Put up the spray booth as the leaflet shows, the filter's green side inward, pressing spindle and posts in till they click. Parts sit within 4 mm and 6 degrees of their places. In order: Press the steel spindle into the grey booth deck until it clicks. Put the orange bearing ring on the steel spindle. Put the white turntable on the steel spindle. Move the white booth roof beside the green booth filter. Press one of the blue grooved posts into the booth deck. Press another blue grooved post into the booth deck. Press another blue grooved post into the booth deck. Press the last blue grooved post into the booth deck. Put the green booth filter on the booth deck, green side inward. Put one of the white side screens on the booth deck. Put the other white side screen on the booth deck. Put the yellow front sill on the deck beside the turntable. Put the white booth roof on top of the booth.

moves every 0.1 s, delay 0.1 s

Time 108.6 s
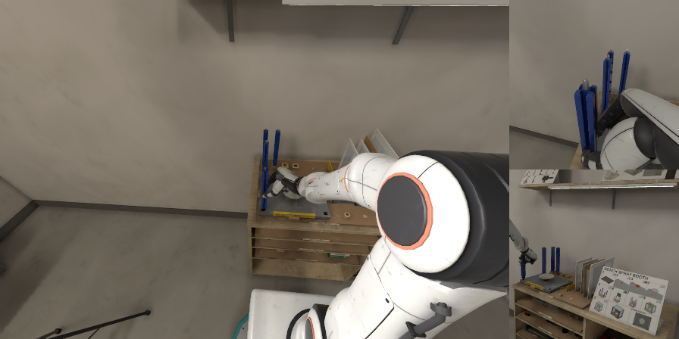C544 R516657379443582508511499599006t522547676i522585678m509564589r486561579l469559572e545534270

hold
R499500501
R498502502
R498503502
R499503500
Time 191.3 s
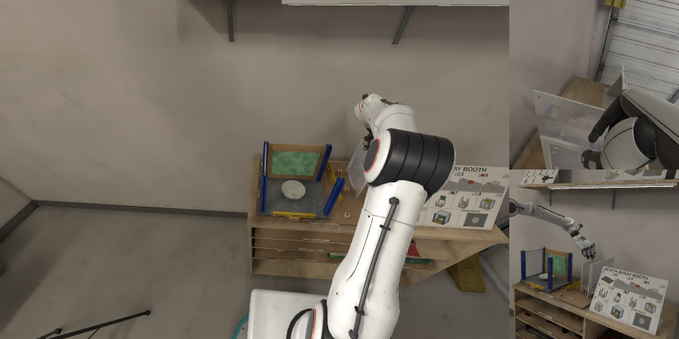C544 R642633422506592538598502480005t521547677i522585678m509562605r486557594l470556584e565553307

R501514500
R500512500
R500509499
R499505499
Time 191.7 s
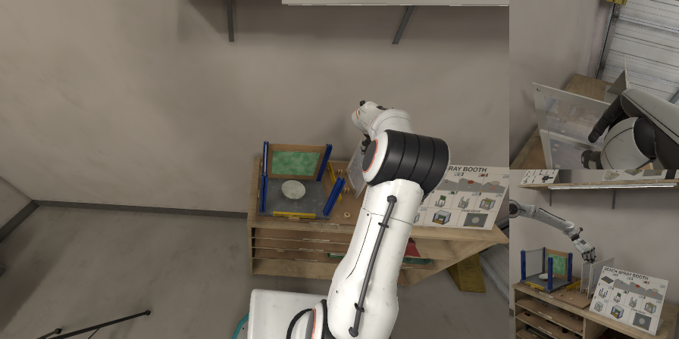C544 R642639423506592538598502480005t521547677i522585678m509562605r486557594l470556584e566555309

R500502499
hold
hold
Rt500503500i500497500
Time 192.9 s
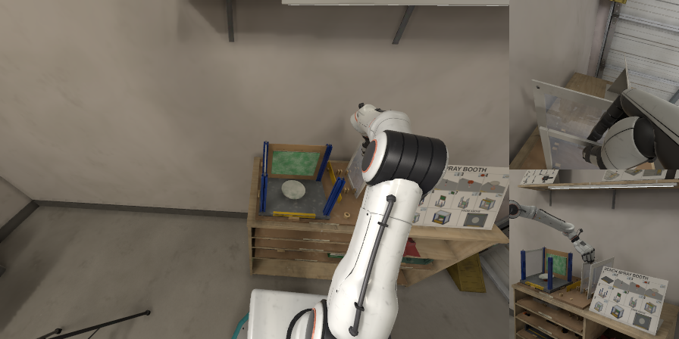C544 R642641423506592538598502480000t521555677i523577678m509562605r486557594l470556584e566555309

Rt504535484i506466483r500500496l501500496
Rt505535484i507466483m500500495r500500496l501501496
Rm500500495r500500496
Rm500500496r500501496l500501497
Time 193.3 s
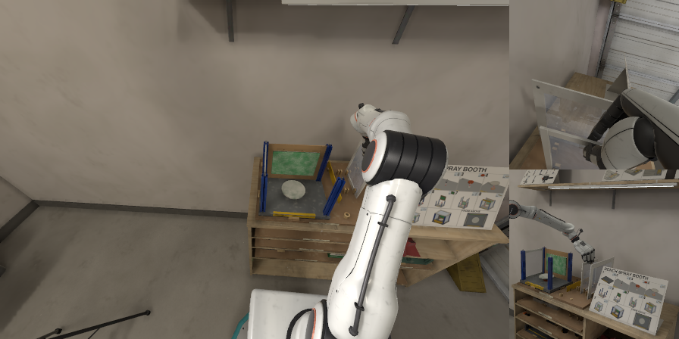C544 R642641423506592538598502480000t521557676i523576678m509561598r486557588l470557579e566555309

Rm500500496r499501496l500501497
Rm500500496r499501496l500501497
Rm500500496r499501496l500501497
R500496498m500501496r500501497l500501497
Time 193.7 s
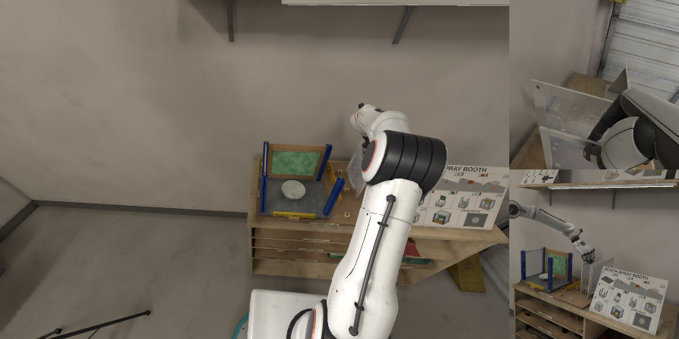C544 R642641423506592538598502480000t521557676i523576678m509561594r486558584l470558575e566555309

R500493498
R499487499m500502498r500502498l500501499
R498482499
R497476498500500499500
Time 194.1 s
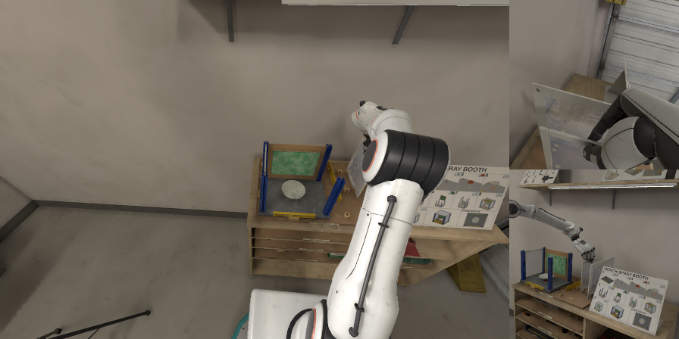C544 R642638423506592539598502480000t521557676i523576678m509563590r486560580l469559572e566555309

R495471495
R491465493
R488461490499500500500
R484459487
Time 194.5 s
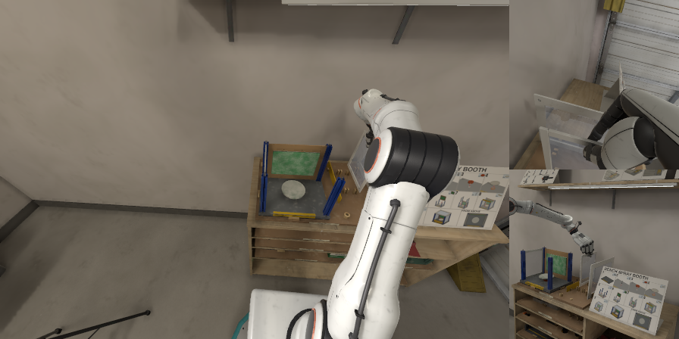C544 R640625421507592538598501480000t521557676i523576678m509564590r486560580l469560572e563551305

R482459485
R479460483498500500500
R477460480
R476460480
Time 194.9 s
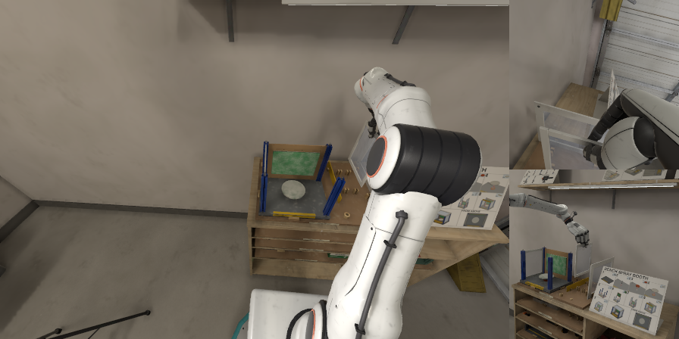C544 R631607414507593537598500479000t521557676i523576678m509564590r486560580l469560572e559545297

R477460479498500501500
R477460480
R477460480498499500500
R476461481498499500500
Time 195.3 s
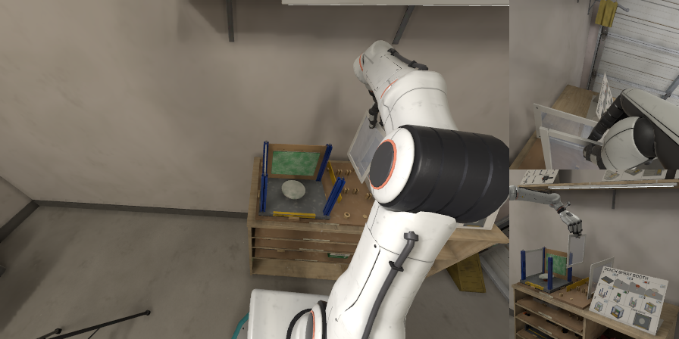C544 R621590406507593536598501479000t521557676i523576678m509564590r486560580l469560572e553539288

R474465484498500501500
R471469489
R468472494498500500500
R468477498
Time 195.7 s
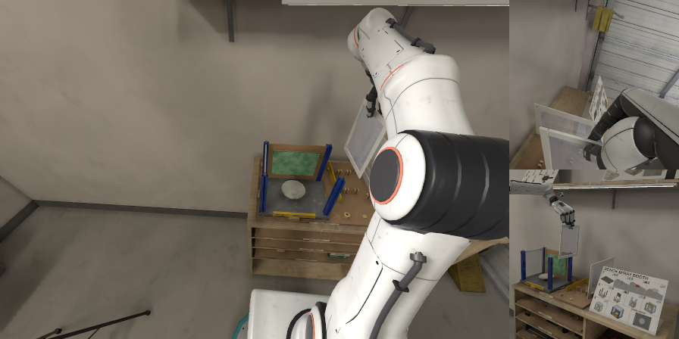C544 R609575400507593535598500479000t521557676i523576678m509564590r486560580l469560572e549537281

R469483501498500501500
R472488504
R477492505
R483495505499499500500
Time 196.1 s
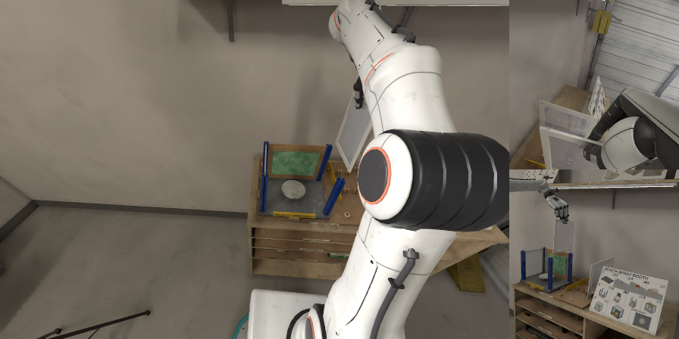C544 R596569401507594533598500479000t521557676i523576678m509564590r486560580l469560572e547537283

R489497503
hold
R499499499
R500499498500500501500
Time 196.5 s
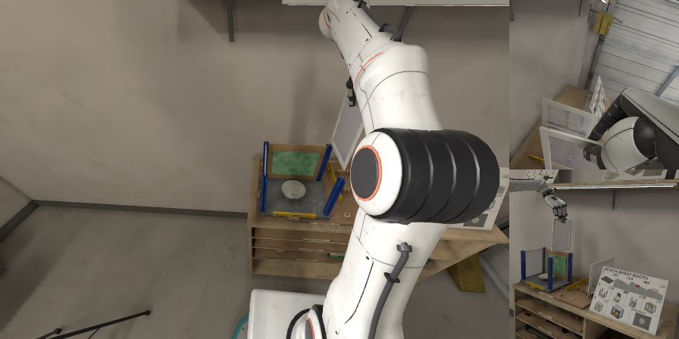C544 R592568402507594532598500480000t521557676i523576678m509564590r486560580l469560572e546538285

hold
hold
R501498499
hold
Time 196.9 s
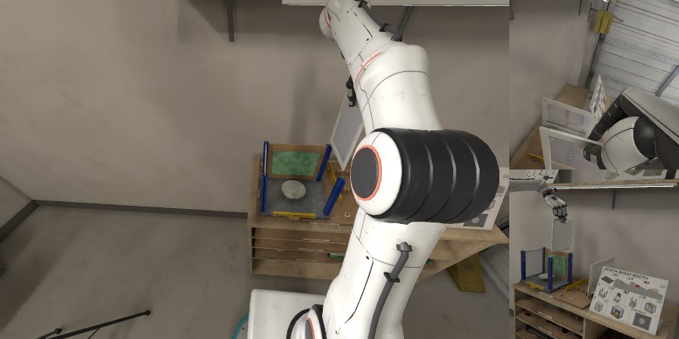C544 R592568402506594532598501480000t521557676i523576678m509564590r486560580l469560572e546538285

R501499498
R500501498
R500502498500500499500
R500503498500501499500
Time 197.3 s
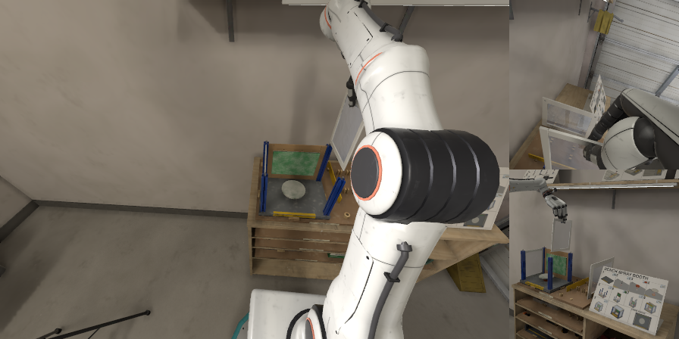C544 R592568402506594532598500479000t521557676i523576678m509564590r486560580l469560572e546538285

R500504497
R500505497
R501504497500500499500
R501504497
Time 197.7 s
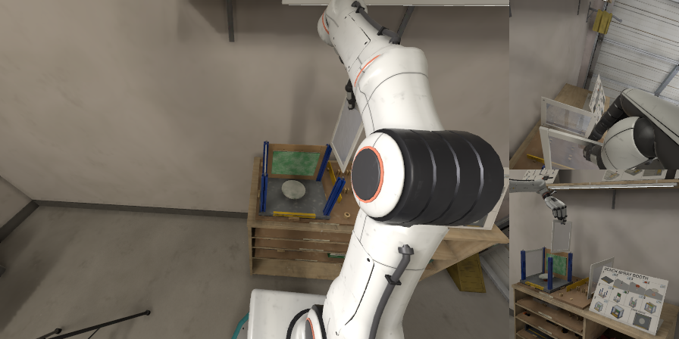C544 R592570402508594532598499479000t521557676i523576678m509564590r486560580l469560572e546538284

R500504497
R500504498500501499500
R500504498
R500505498
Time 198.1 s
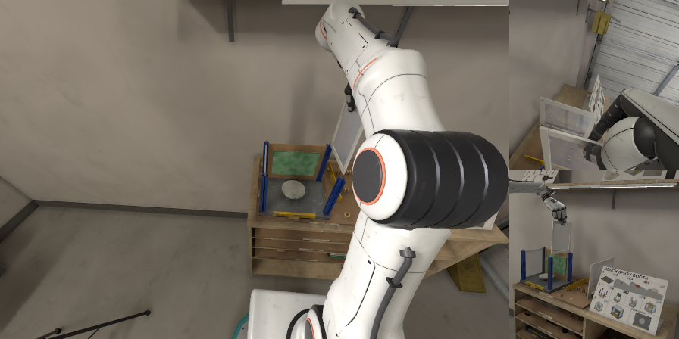C544 R592573401509594532597498478000t521557676i523576678m509564590r486560580l469560572e546537283

R500503499
R500502500
R500502500
R501502500
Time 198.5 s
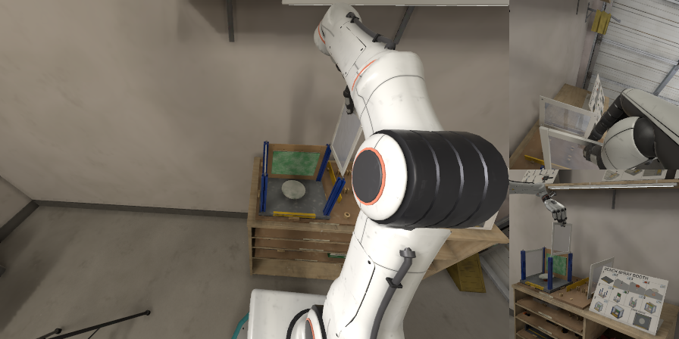C544 R592575402509594532597498478000t521557676i523576678m509564590r486560580l469560572e545537283

R501502498501500500500
R500502496502500500500
R500502494503500500500
R500502493503500500500
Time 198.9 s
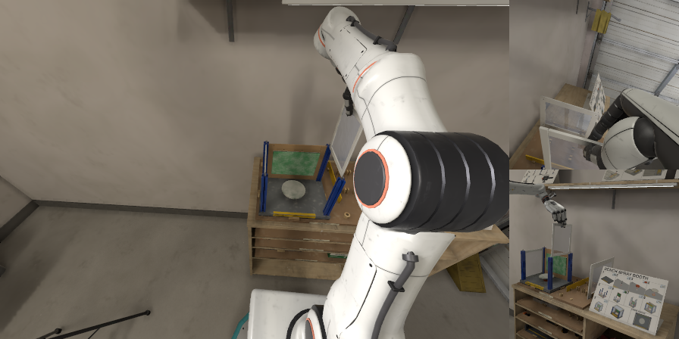C544 R592576401509594534597498478000t521557676i523576678m509564590r486560580l469560572e545537282

R500502493502500500500
R500501494502500500500
R500503494502500500500
R500503495
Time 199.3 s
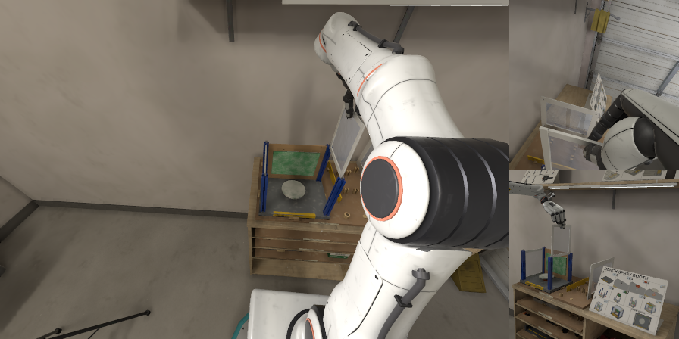C544 R592578400509592537598499478000t521557676i523576678m509564590r486560580l469560572e545535278

R500503496
R500504498
R500504498
R500502498
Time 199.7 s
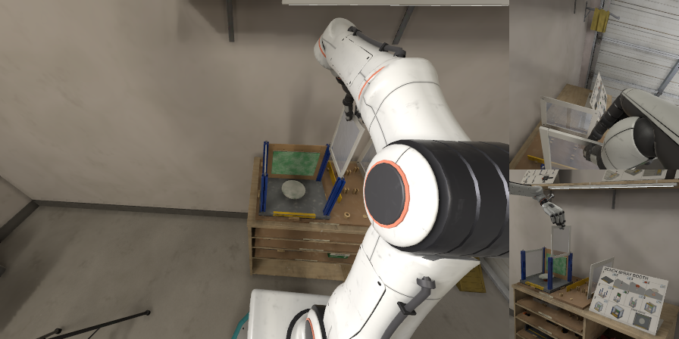C544 R592580399510592538598499478000t521557676i523576678m509564590r486560580l469560572e545535276

R500500498
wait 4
R501499498
hold
R501499498
hold
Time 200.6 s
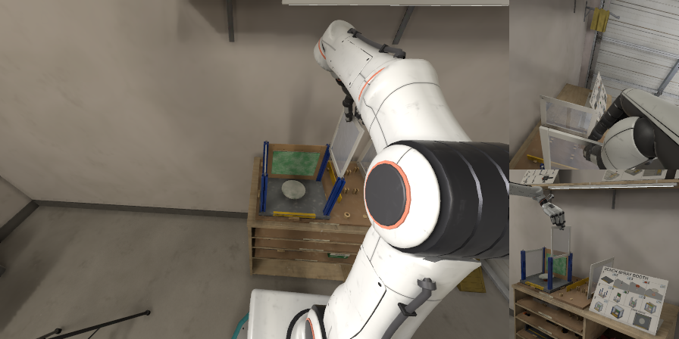C544 R592580398510592538598499478000t521557676i523576678m509564590r486560580l469560572e545535275

hold
R500501499
R500504499
R500509500
R500514500
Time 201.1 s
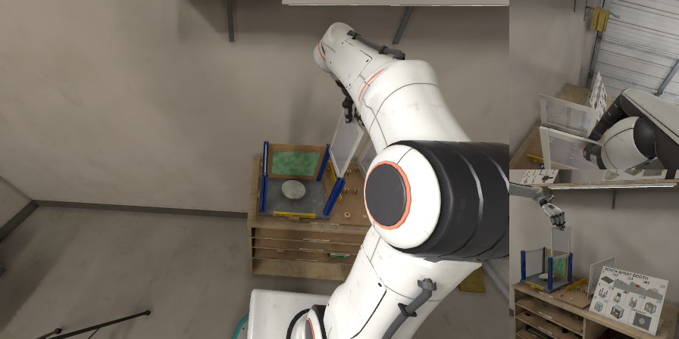C544 R592582398510592538598499478000t521557676i523576678m509564590r486560580l469560572e545535275

R499522499
R499529498
R500535498
R500537498
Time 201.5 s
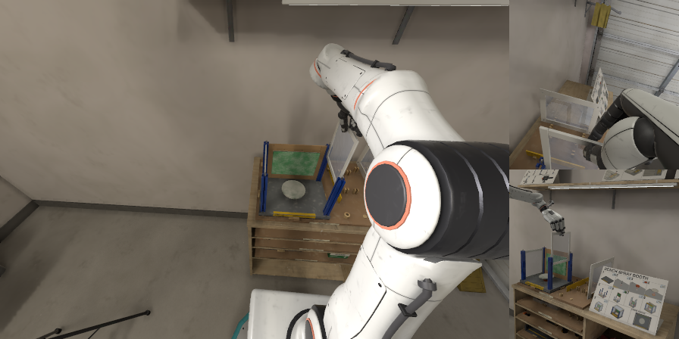C544 R592591399509592537598499478000t521557676i523576678m509564590r486560580l469560572e545535275

R500540498
R500539498
R500540498
R500539498
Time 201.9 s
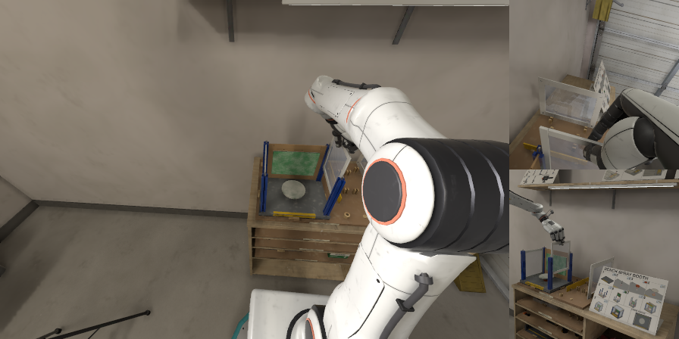C544 R592611399510592538598499478000t521557676i523576678m509564590r486560580l469560572e545535276

R500538497
R500536497500501500500
R500532497
R500527497
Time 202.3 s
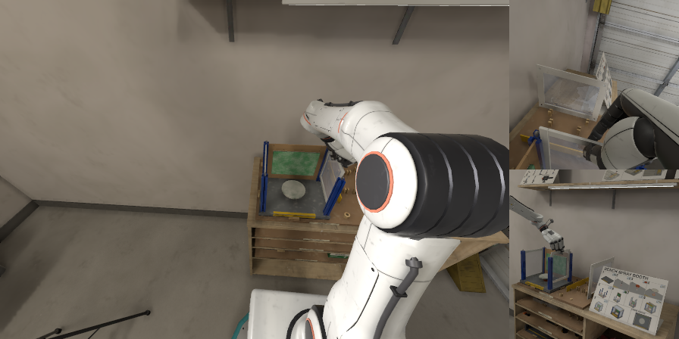C544 R592628399510592538597499478000t521557676i523576678m509564590r486560580l469560572e545536280

R501518497
R501511497
R500506497
R500503497
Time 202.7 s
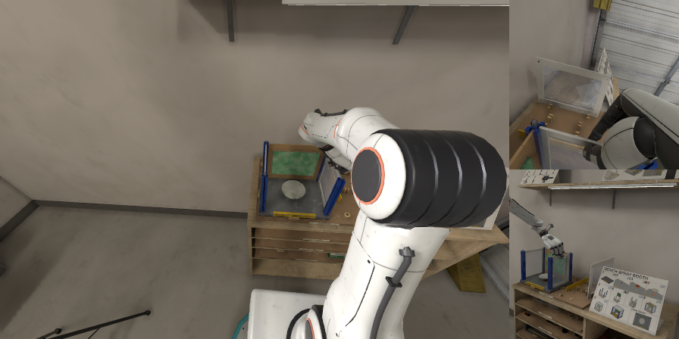C544 R592635399510592538597499478000t521557676i523576678m509564590r486560580l469560572e545537284

hold
hold
R500499499500500500500
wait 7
Rt504524490i505475489
Rt501507498i501493498
Rt500499500i500501500
Rt500499500i500501500
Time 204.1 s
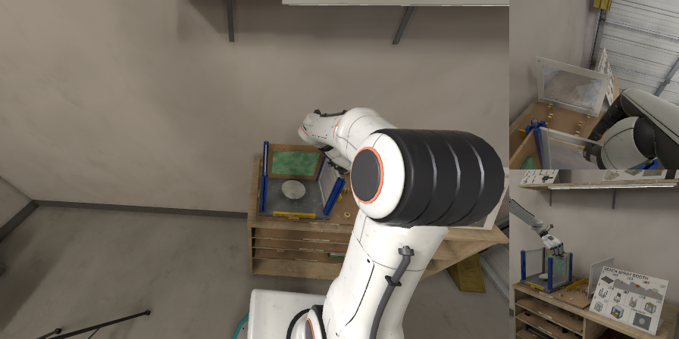C544 R592635399510592538598499478000t521556676i523577678m509564590r486560580l469560572e545537284

Rt500499500i500502500
Rt500498500i500502500
Rt500494500i499506500m500500503r500499502l500499502
Rt500493500i499507500m500497506r500499505l501497504
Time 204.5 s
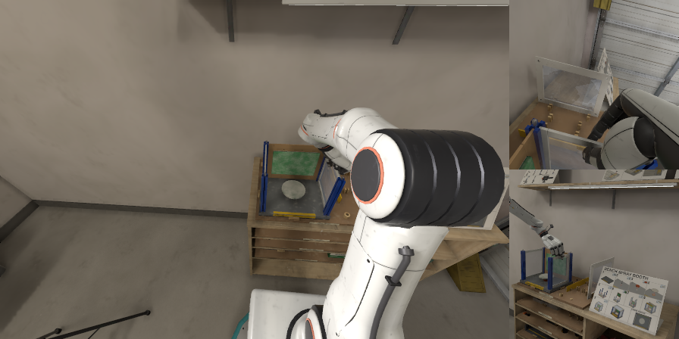C544 R592635399510592538597499478000t521553676i523580678m509564590r486560580l469560572e545537284

Rm499498510r500499505l501497508
Rm499500506r500498509l501499505
R500498499m500500504l500500502
R501495498m500500503r500499507l500500502
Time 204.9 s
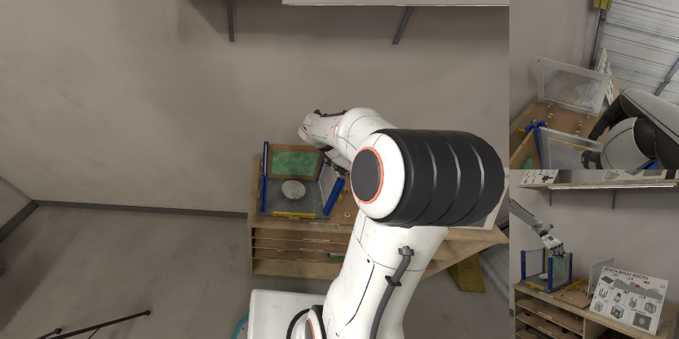C544 R592635399510592538597499478006t521547676i522586678m509562599r486557589l469557580e545537284

R501491498m500500503r500500503
R501486498m500500503r500500502l501500502
R500483499m500500503l501500502
R500484499m500500503l500500502
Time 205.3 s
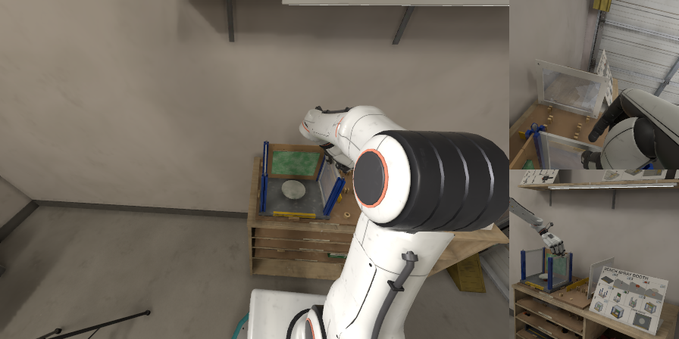C544 R592631399510592538598499478006t521547676i522586678m509561603r486557593l469556582e545537282

R500488499
Rl500499502
R500498499l501499501
Rl501499501
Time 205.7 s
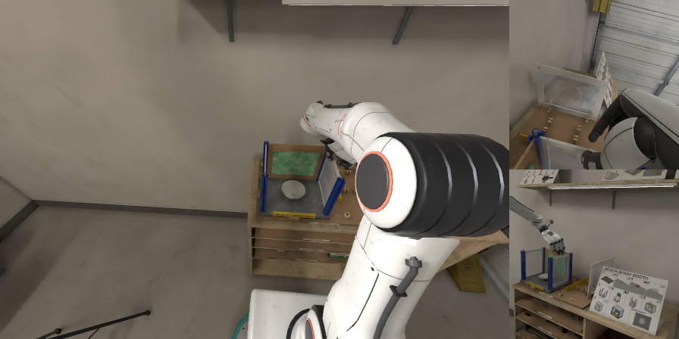C544 R592627399510592538597499478006t521547676i522586678m509561605r486557594l469556584e545536281

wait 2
Rt500492502i500511502m499501507
Rt500473504i502531504m498506531
Rt500457503i506546502m497537561
Rt501454498i509544497m498568559
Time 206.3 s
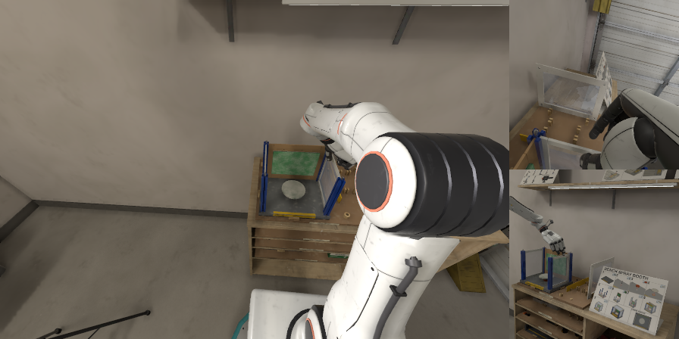C544 R592627399510592538597499478024t521536679i523601681m508562618r486557594l470555585e545536281

Rt500465495i509530495m502577535
Rm503544508
Rm502521500
Rt500497499
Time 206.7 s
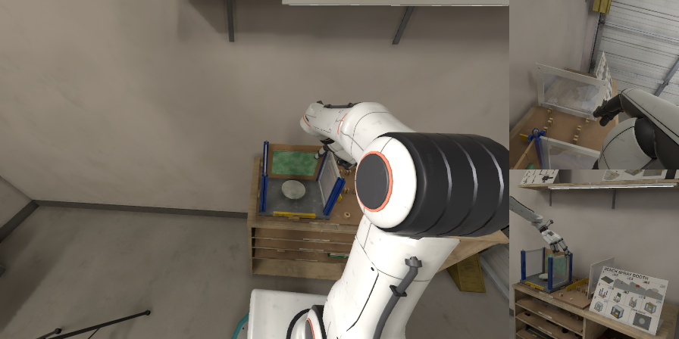C544 R592627399510592538597499478136t521487676i533647677m508642678r486557594l470555585e545536281

hold
hold
Rm500501500
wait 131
R504498501t500508501i500497500m500497500
R509496504500499501500t500513501i500491500m500491500
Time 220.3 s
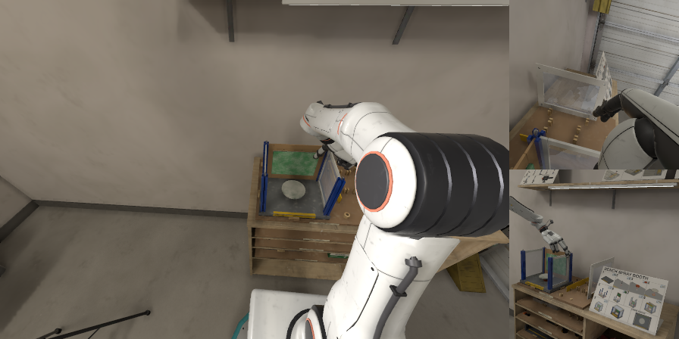C544 R592627399510592538597499478136t521484675i533647677m509649678r486557594l470555585e545536281

R516494508501498503500t500516501i500489500m500487500
R522492511501497503500t500513500m500487500
R529491514502497504500t500514500i501492499m500487500
R533491517503496505500t500514500i500489500m500488500
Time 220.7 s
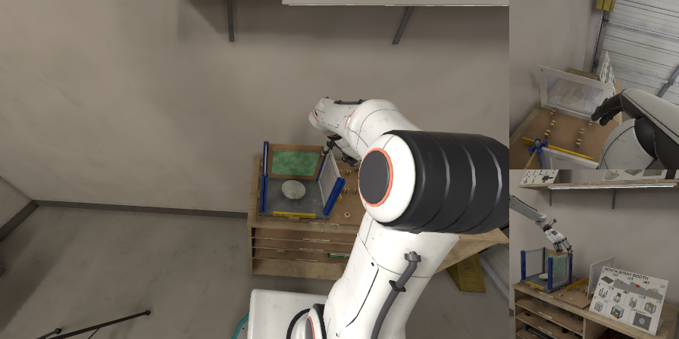C544 R598625402506592538598502480112t521502677i533635678m509636678r486557594l470555585e547537282

R534497518503495506500t500515500i500488500m500488500
R533505519503495506500t500512500i500487500m500488500
R528515519503495506500t500510500i500488500m500488500
R522524517503495506500t500508500i500488500m500488500
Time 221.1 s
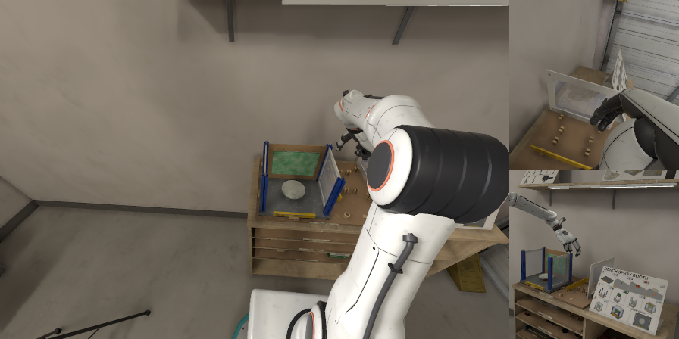C544 R612625411495591541599511487079t521520676i533620678m509620678r486557594l470555585e553540288

R516535514504495507500t500508500i500488500m500488500
R511543513504495507500t500508500i500488500m500488500
R508549512504495506500t500508500i500488500m500488500
R506550511504495506500t500509500i500488500m500488500
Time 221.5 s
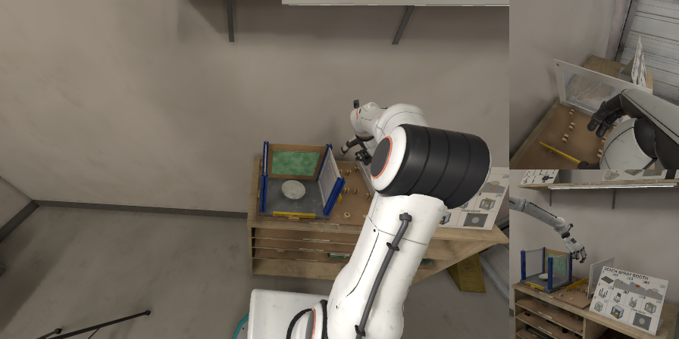C544 R619639418482588543597522496053t521530676i534604678m509604678r486557594l470555585e560545297

R506552510504495506500t500509500i500488500m500489500
R506551511503496506500t500510500i500495500m500495500
R506547510503496506500t500503500i500496500m500496500
R505541509503496505500t500503500
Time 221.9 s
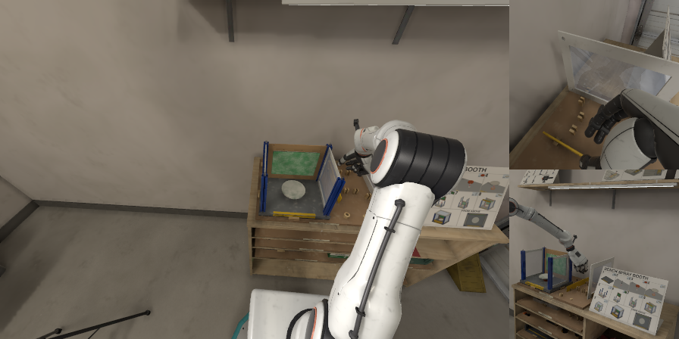C544 R621662424470584544595531505028t521541677i534590678m508590678r486557594l470555585e568554306

R504534507503497504500t500502499i500497499m500498499
R503527506502498503500t501511497i499494498m500495498r500501497l500501497
R502519503501499502500t500501500i500499500m500499500r499500500l501500500
R501512502501499501500t500505499i500498500m500498500r500500498l500500499
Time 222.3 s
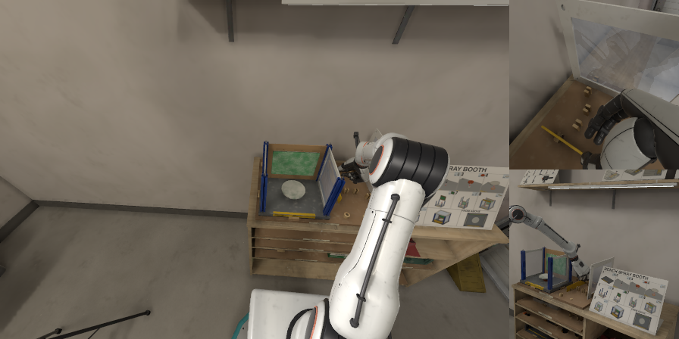C544 R622677428461581544592538512019t522547675i533586677m508587677r486557593l470555584e574562313

R500505500501500501500t501509498i499496499m500496499r500500496l500501496
Rt500497501i500502501m500502501r500500501l500500501
hold
Ri501505501r500500503l500500503
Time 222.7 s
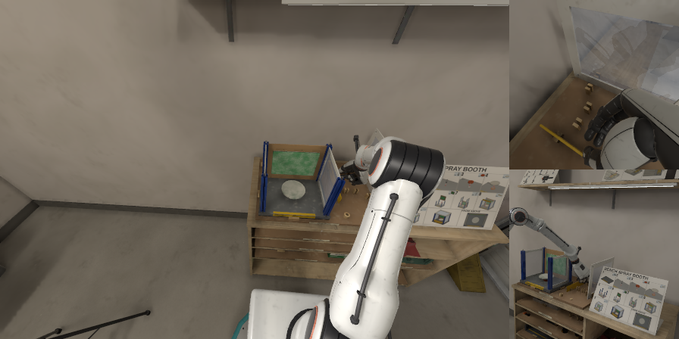C544 R623681429459580545591539513009t522553674i533583677m508584677r486557590l469556581e576565315

Rr500500501l500500501
hold
hold
Rl501500500
R499499499
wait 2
R499499499
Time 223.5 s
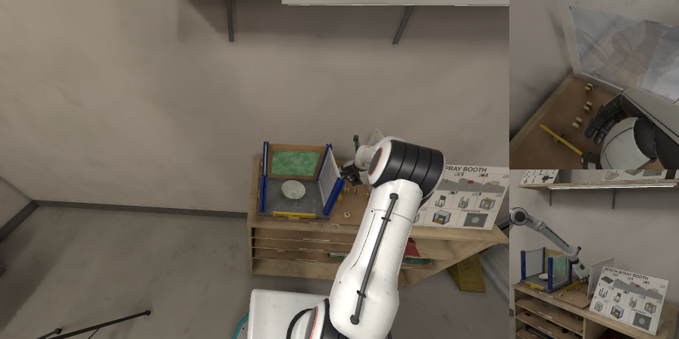C544 R623681429460580545591539513022t522545676i534588678m509588678r486557594l470556584e575565315

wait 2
R498501501
R497504502
R495508504500499500500
R493510505
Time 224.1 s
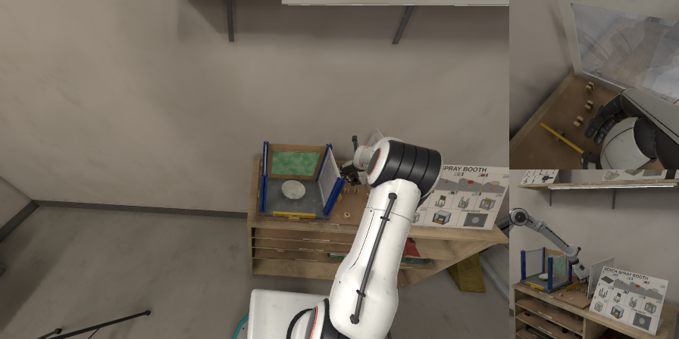C544 R622683429460580545591539513022t522545676i534588678m509588678r486557594l470556584e575565315

R492510505
R492511505
R494509504
R496506503
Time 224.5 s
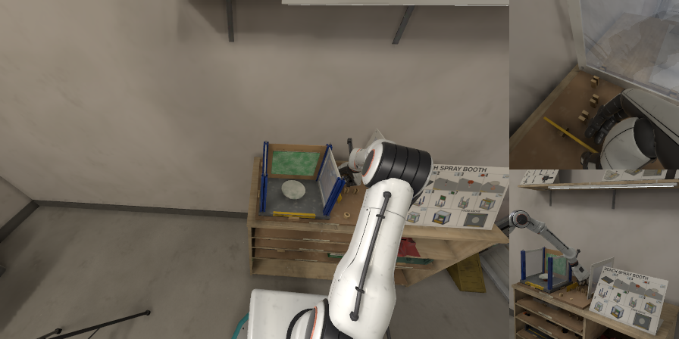C544 R619687432459580544591539513022t522545676i534588678m509588678r486557594l470556584e575568318

R497503502
hold
R499500500
hold
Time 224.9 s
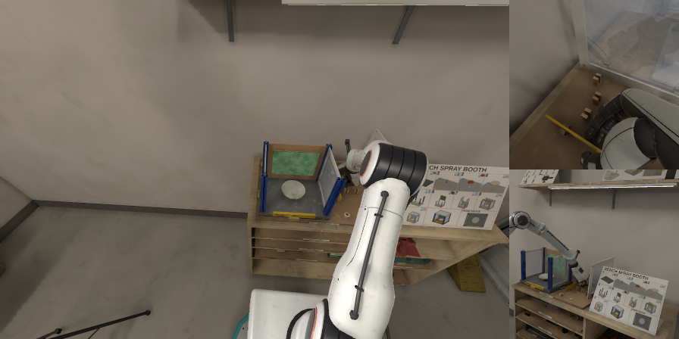C544 R618689433459580545591539513022t522545676i534588678m509588678r486557594l470556584e575570320

Rt500504500i500495500m500495500
hold
Rt500504500i500495500m500495500
Rt500504500i500495500m500495500
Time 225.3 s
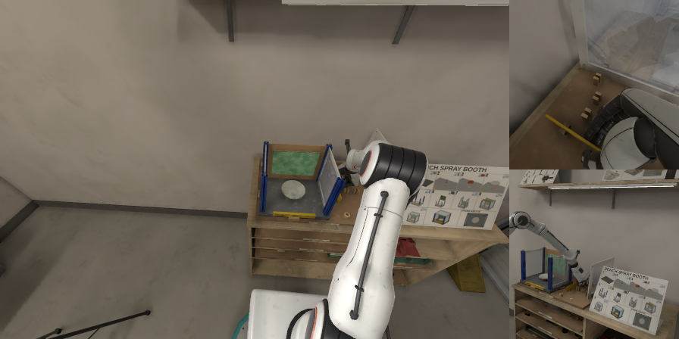C544 R618689433459580545591539513014t522548676i534584678m509583678r486557594l470556584e575570320

Rt500504500i500495500m500495500
Rt500504500i500494500m500500499
Rt499500500i500498500m500498499
R499499499500499500500t501512496i498493497m500492496r500501498l500500498
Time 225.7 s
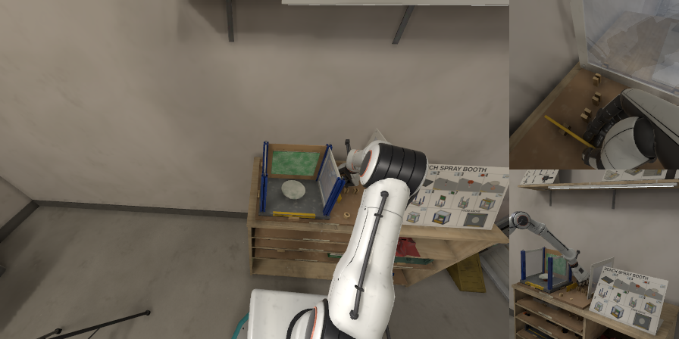C544 R618689433459580545591539513008t522552677i534580679m509581678r486557594l470556584e575570320

Rt502526490i497487494m499486494r500500496l501500496
Rt504535485i496481492m499482491r500500496
Rt503531486i496481492r500500496l501501496
Ri496480492m499482491r500500496l501501496
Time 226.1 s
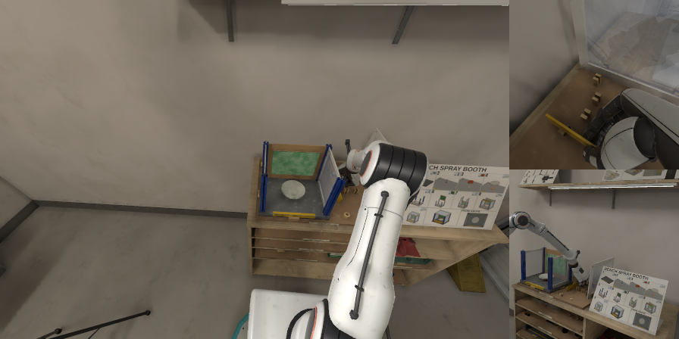C544 R618690433459580544591539514002t522556675i534580678m509579678r486557590l470556581e575570320

Rr500501496
Rt503530487r500501496l500501497
Rr500501496l500501497
R497497500
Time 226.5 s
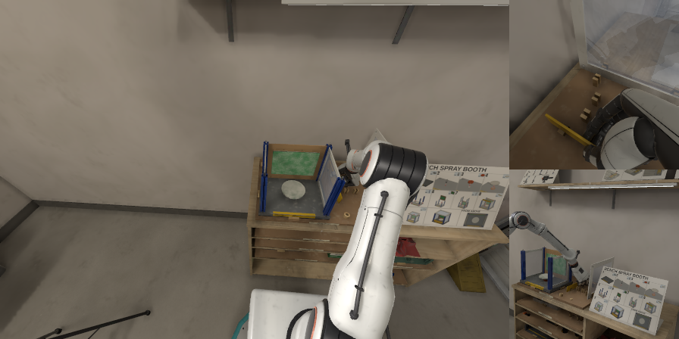C544 R618690433460580544591538513002t523556675i535580678m510579678r486558584l470557576e575570320

R498494500r499501497l500501497
R499488500
R500482499r499502498l500501498
R502475498
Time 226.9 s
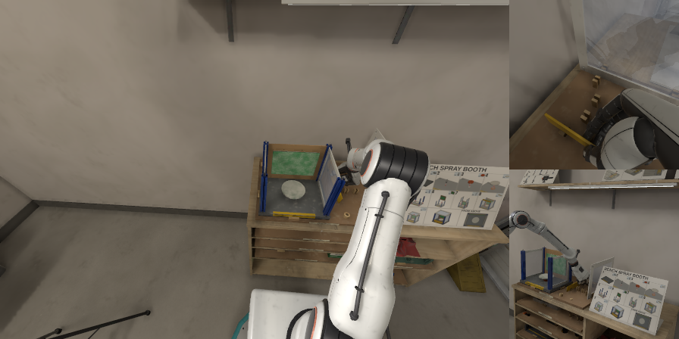C544 R618687433460580544591538513002t522556675i535579678m510578678r486558581l469559573e574569319

R506467496
R508460495t505532486i495483493r500502499
R509453494m498486493
R508450493
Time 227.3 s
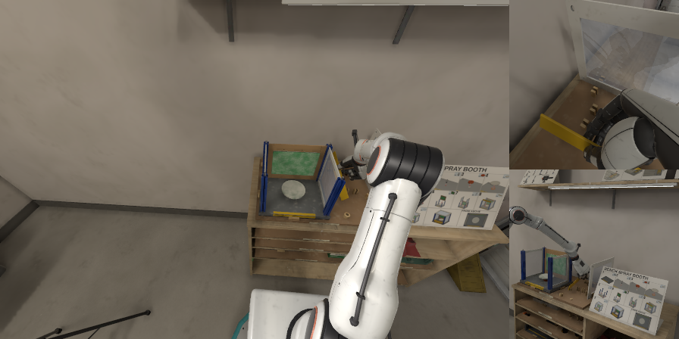C544 R621673431460580545591538513000t520556675i533577677m509576677r486561580l469559572e574563314

R506448491
R503446490500498500500
R498448489500496500500
R493449489501494499500
